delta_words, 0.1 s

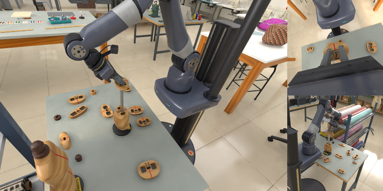R -66 364 520, 59 75 32, 47 0 -88, 27. Base. Camera 1448, 6 65 76, 100 -9 0

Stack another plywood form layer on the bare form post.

R right 1 down 6 close 27 B500500500
